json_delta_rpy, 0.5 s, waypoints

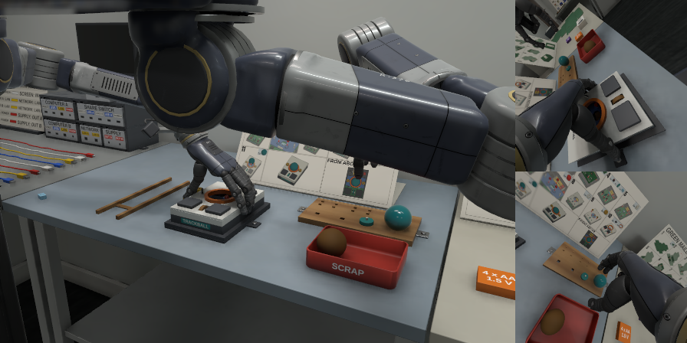R 458 -294 153, 0 0 -100, 100 0 0, 63, tips 15 8 124, 24 85 125, 7 86 126, -10 40 66, -21 40 59. L 405 -3 34, 0 0 -100, -1 100 0, 96, tips 15 27 115, 21 -118 117, 4 -117 119, -13 -117 116, -29 -114 94. Base. Camera -270 -466 382, 83 45 -32, 48 -88 0

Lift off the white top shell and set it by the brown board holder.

{"right": {"position": {"x": -0.2, "y": -0.1, "z": -0.3}, "thumb": {"thumb_x": 0.1, "thumb_y": 0.1, "thumb_z": 0.0}, "index": {"index_x": 0.0, "index_y": -0.1, "index_z": -0.1}, "middle": {"middle_x": 0.1, "middle_y": 0.6, "middle_z": -0.1}, "ring": {"ring_x": 0.0, "ring_y": 0.1, "ring_z": -0.4}, "little": {"little_x": -0.4, "little_y": 0.0, "little_z": -0.6}}, "left": {"position": {"x": -0.6, "y": -0.7, "z": -1.5}, "rotation": {"roll": 0.0, "pitch": -0.1, "yaw": 0.0}, "thumb": {"thumb_x": 0.2, "thumb_y": -1.2, "thumb_z": 0.3}, "index": {"index_x": -0.1, "index_y": 7.2, "index_z": 3.4}, "middle": {"middle_x": 0.0, "middle_y": 3.2, "middle_z": 1.5}, "ring": {"ring_x": 0.9, "ring_y": 3.8, "ring_z": 2.2}, "little": {"little_x": 0.2, "little_y": 8.0, "little_z": 6.0}}, "base": {"forward": -0.2, "left": 0.0, "turn_left": 0.0}}
